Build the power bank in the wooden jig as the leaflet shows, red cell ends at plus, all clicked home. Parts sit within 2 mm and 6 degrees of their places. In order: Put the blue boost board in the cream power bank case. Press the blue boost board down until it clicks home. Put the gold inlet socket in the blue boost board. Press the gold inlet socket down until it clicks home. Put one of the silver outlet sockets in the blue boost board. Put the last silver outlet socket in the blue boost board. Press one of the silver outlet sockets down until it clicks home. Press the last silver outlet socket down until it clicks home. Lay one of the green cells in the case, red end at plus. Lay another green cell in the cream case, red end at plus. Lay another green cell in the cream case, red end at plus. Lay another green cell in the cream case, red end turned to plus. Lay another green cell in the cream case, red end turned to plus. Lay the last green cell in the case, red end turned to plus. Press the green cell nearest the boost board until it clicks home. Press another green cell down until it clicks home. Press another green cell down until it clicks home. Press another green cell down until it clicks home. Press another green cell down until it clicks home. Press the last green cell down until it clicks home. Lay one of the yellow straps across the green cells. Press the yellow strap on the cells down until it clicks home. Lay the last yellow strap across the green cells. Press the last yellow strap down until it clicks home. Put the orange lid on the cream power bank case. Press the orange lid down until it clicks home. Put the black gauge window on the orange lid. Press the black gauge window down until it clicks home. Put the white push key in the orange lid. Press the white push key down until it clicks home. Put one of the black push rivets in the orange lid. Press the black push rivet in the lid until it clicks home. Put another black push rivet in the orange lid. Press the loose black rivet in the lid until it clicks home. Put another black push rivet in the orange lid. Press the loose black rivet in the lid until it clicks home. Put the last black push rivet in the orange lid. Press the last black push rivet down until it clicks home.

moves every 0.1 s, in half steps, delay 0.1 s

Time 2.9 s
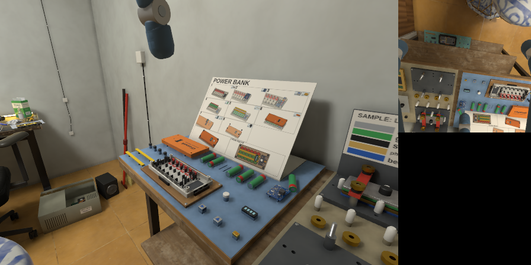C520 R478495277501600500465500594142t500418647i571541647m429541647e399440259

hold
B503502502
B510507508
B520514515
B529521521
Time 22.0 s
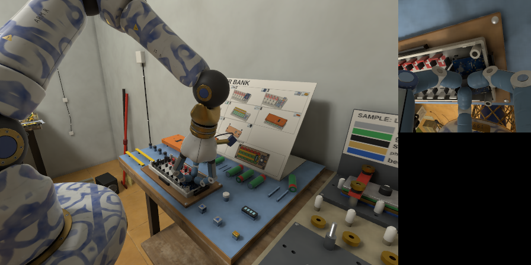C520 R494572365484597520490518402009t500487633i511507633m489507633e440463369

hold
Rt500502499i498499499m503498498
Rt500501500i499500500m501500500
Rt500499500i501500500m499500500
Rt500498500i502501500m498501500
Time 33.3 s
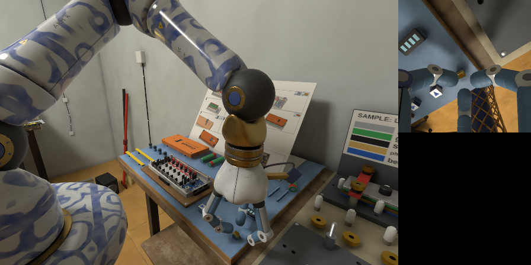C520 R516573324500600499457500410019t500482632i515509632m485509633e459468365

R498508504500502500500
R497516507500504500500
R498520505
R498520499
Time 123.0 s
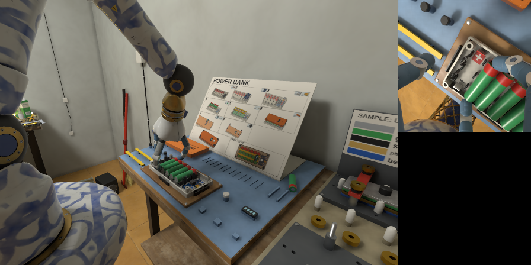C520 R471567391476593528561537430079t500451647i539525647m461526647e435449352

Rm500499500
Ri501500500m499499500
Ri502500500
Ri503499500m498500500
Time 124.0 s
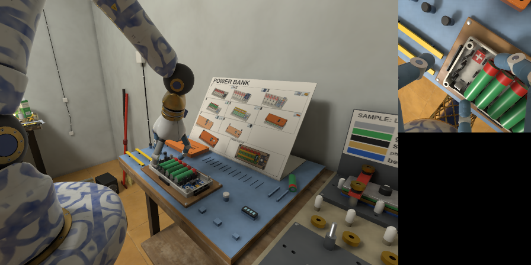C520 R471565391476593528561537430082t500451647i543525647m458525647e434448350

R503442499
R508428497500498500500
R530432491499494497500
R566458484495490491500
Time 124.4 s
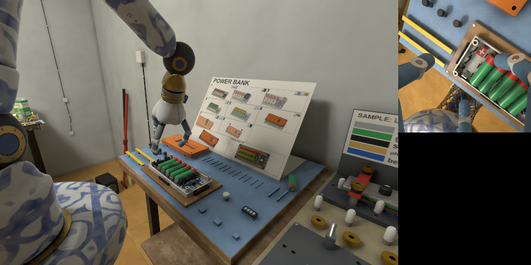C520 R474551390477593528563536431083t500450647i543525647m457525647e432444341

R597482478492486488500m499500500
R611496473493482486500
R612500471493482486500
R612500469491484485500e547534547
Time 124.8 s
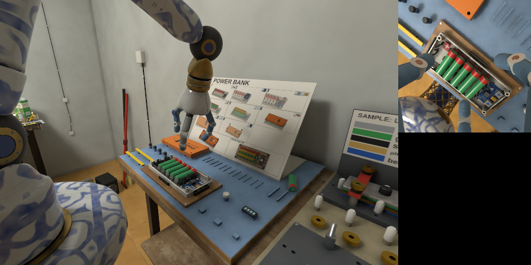C520 R496549384483596520574526438083t500450647i543525647m457525647e440449349

R612500471491484485500e551538542
R612500471491482485500e557538534
R612498471491482485500t500499500i501501500m499501500e563540526
R612500471490482487500e565542520
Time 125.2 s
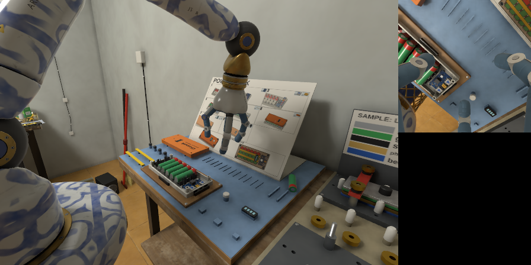C520 R521548378490599512583515447083t500450647i543525647m457525647e452457357

R612500471490482487500e568546515
R613500472490482487500e568550509
R609502472492484488500t500499500i501500500e568552504
R601506475492484488500
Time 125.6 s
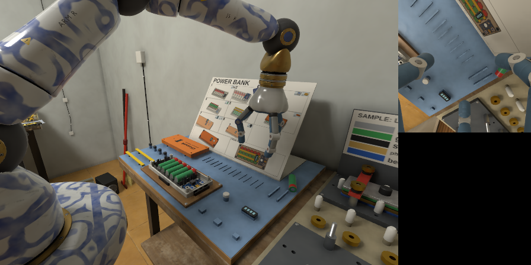C520 R545549371497600504590504457085t500450647i543525647m456525647e468468359

R580518479493488490500
R549538489497492492500
R521554496498496495500
R506562501
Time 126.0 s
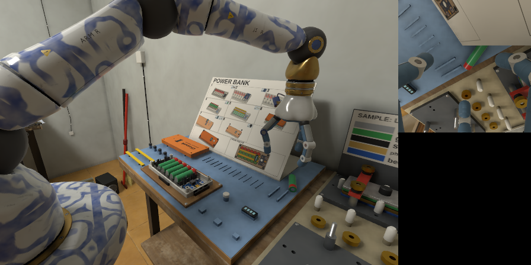C520 R557556368501600500593499464085t500449647i544525647m456525647e477477359

R502560501
R499550502
R497532501
R497516501
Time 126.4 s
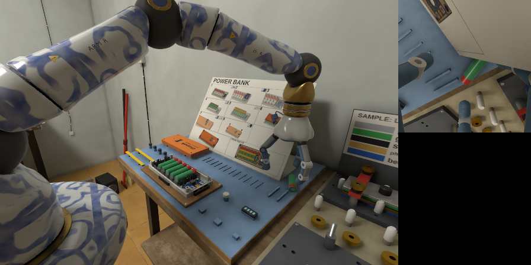C520 R557567368502600500593498464085t500449647i544525647m456525647e478480360

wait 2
R500498500
hold
R500500500
R497510501
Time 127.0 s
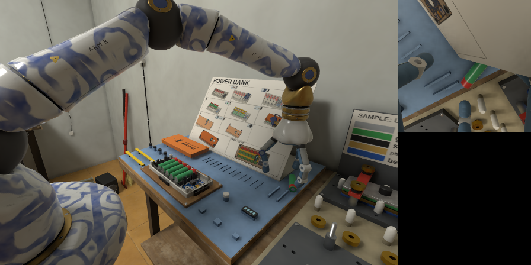C520 R557567368502600500593498464085t500449647i544525647m456525647e478480361

R497522503
R496528505
R496526505
R495514502
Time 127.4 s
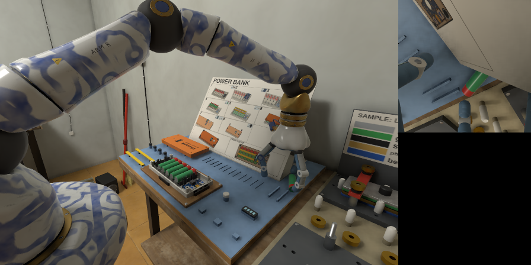C520 R556573369502600500593498464085t500449647i544525647m456525647e479482362

R498504499
hold
Rt500502500i498499500m502499500
Rt500505500i496498500m504497500
hold
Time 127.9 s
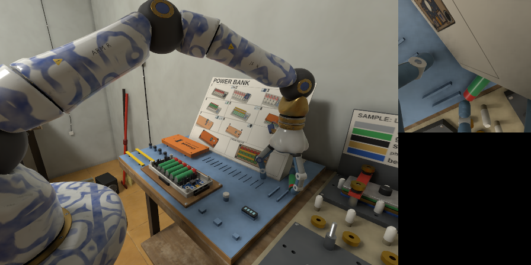C520 R556573369502600500593498464083t500451647i543525647m457525647e479482362

Rt500505500i496498500m504498500
Rt500505498i496498498m504498498
Rt500504499i495497499m505498499
Rt500505499i493496499m508496499
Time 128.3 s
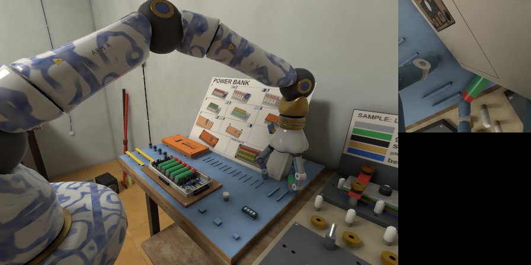C520 R556573369502600500593498464073t500457646i539522646m461522646e479482362

Rt500500499i498499499m502499499
Ri497500499
Rt500498500m502501499
Ri496500499
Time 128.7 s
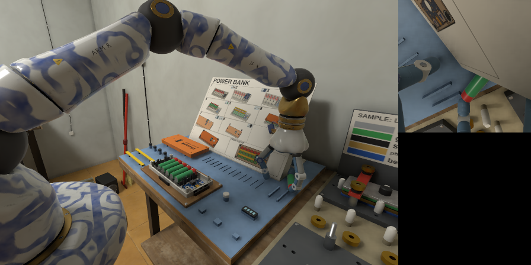C520 R556573369502600500593498464072t500457645i539521645m461521645e479482362

Rm504500500
Ri496500499
Rm505500500
R500496500
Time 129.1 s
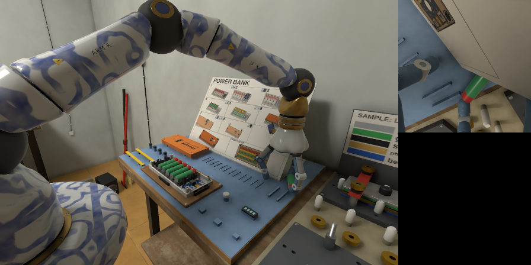C520 R556573369502600500593498464072t500457645i539522645m461522645e479482362

R503488499i495500500
R504472495m506499500
R506456492m506499499
R505444494i494499499
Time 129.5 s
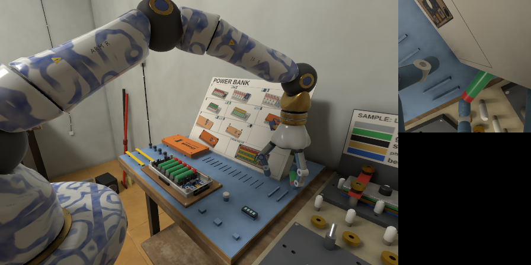C520 R556569368502600500593498464072t500457645i539522645m461522646e478481361

R502438496m506499499e489482495
R498434499m506499499
R495434502500496500500i493498499
R478446505496480498500m507499499
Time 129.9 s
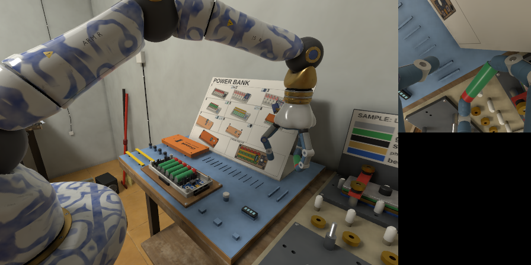C520 R556554368502600500593498465072t500457645i539522645m462522645e476475359

R458462510495462498500
R438480516493446497500i492498499m507498499
R426494519488434497500
R419500521486426498500m508498499
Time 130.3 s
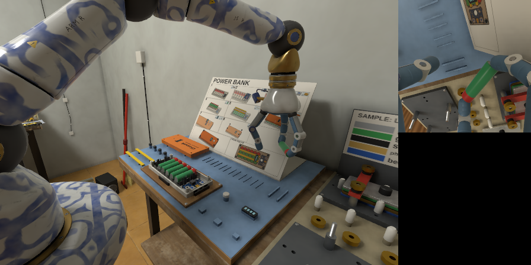C520 R544549371506600496600494502071t500457645i538522645m461522645e463465359

R416500522485424500500i491498499
R417500520487426501500
R417500520486428502500m509499498e438464488
R417500520483428503500
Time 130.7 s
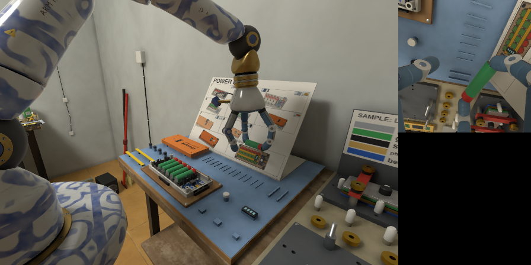C520 R527549375511599490583496555071t500457645i538521645m461521645e449456356

R419500521481426503500
R419500521481426504500i490499499
R417500520480428506500m510499499
R417500520480430506500
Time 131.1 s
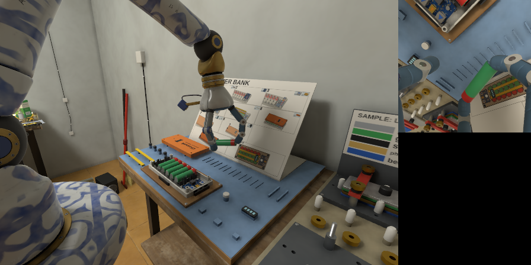C520 R509549379516597483542509591071t500457645i538521645m462521645e439450351

R419500521479428508500
R419500521478428510500i490499498
R419500521477430512500i489498498
R419500521477432512500m511498498
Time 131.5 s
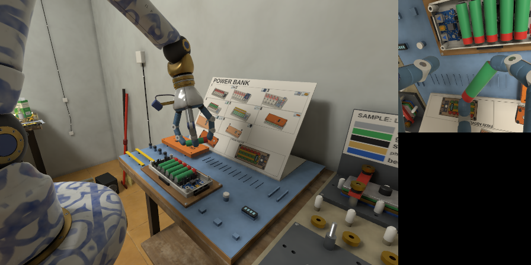C520 R491550384521595478488525596071t500457645i538521645m462522645e432446347

R419502521477432512500
R425508517477438512500e474502504
R436518515480446511500
R460540511486466507500i488499498
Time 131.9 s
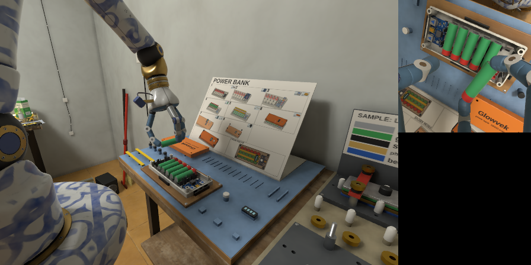C520 R475551388525593473445537575071t500457645i538521645m462522645e427446347

R483560503494486504500m512498498
R497560501498496504500
R500546500
R500526500
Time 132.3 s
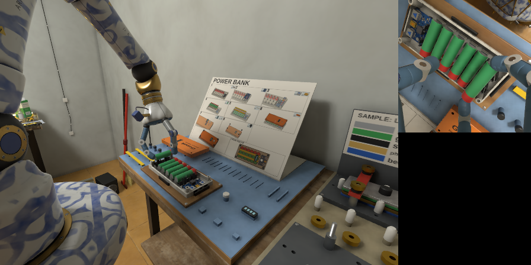C520 R473563388525592471439538569071t500457645i538522645m462522645e427450355

hold
Ri488498497m513498498
hold
Ri487498497
hold
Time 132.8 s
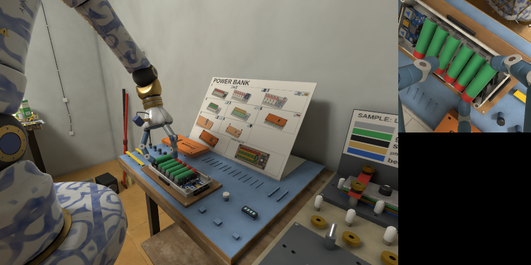C520 R473564388525593472439538570071t500457645i538522645m462522645e427451355

R500500500m514498498
R499504502501500498500
R500508504i487498498
R500510504
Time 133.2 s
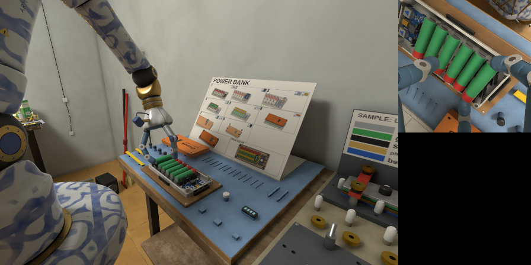C520 R473565389526592472439538570071t500457645i538522645m462522645e427451356

R501510503502500501500
R499510502i486498498
R498510499m514498498
R500500500
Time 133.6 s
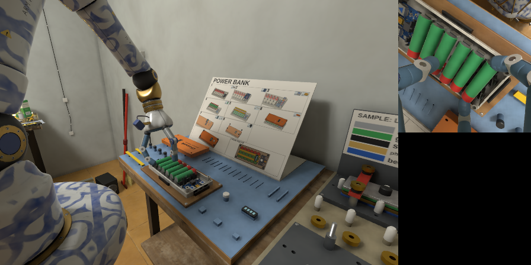C520 R473567389526593473439537570071t500457645i538521645m462521645e427452357

Rm515498498
Rm515498497
Rm515498497
Ri485499498
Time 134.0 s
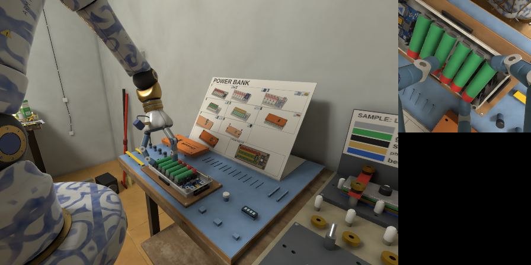C520 R473567389525593473439537570071t500457645i538521645m462522645e427452357

hold
Rt500499501i486500500m514499498
R500498500t500497501i488501501m513500499
R500496500t500499501i487501501m514499499
Rt500495501i492504501m509502500
Ri493503500m508501500
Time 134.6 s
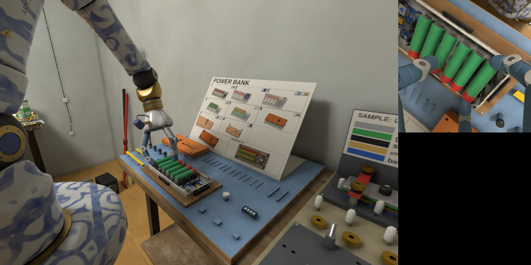C520 R473567389525593473439537570073t500455646i539523647m462523646e427451357

Rt500496500i493502499m506501500
Ri494501499
Ri495501498m505501499
Ri496500498m504501499
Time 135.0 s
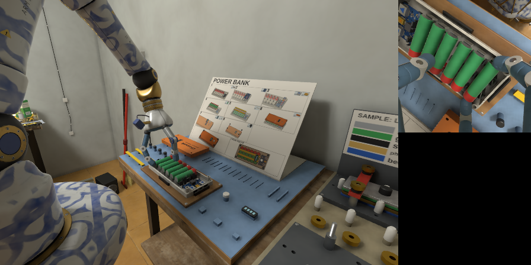C520 R473566389526593473439537570078t500451647i539526648m462524647e427451357

Ri496500498m503501499
Ri497500499m502501500
R500498500i498500500m501500500
Ri499500500m501500500
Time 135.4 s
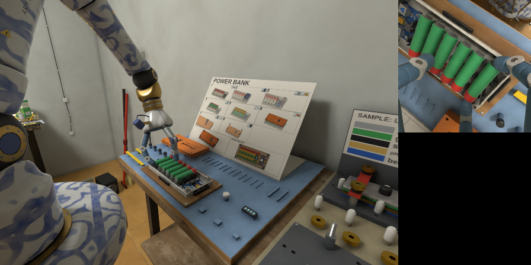C520 R473567389526593473439537570079t500451647i539526646m461525647e427451357

Rm500500499
Ri500499500m499500500
Ri501499500
Rm499500500
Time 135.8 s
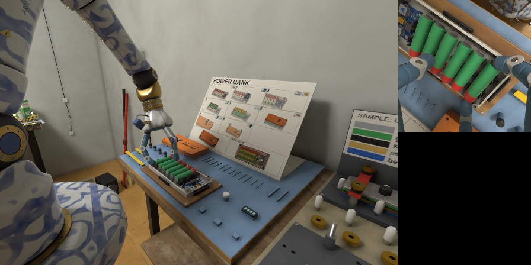C520 R473566389526593473439537570080t500451647i540525646m460525646e427451357

Ri502500500m498500500
Ri502500500
R500490500i503500500m498500500
R501480498500502500500t500502500i499498500m501498500
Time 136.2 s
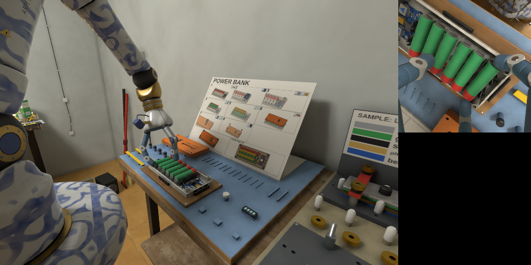C520 R473566389526593473439537570082t500451647i542525646m458525646e427451356

R509478495508516497500t500503500i496497500m503497500
R520484489518536493500t500516498i479488496m520488496
R533492484530556491500t500503500i498499500m502499500
R543496482539572491500
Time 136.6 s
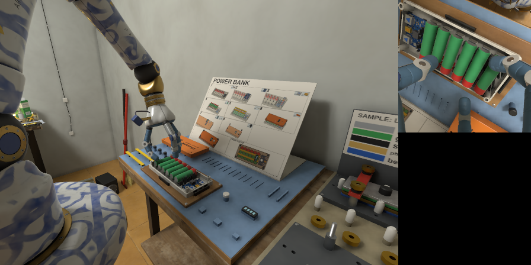C520 R477562388523595479460529587057t500461646i530517645m469518645e428448351

R547498477541582492500
R548498475541586496500
R547500477539586500500
R549500478539584502500
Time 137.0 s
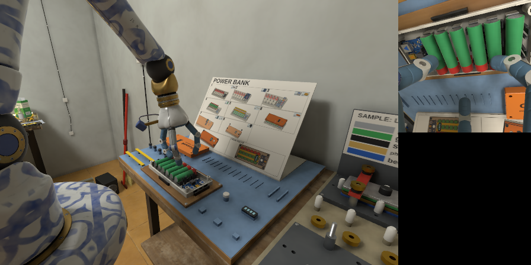C520 R486562384519598494514504599073t500455647i538522646m461522646e431446346

R547500479535580505500
R539498480532572508500e519498487
R531502485523554508500
R520506489515536507500
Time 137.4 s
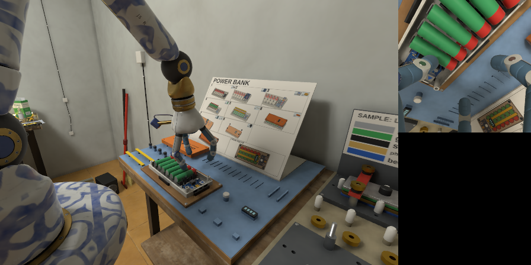C520 R496562379514598510568483571074t500455647i539522646m461523646e436445342

R511518496509520504500
R503526499
R500522500
hold
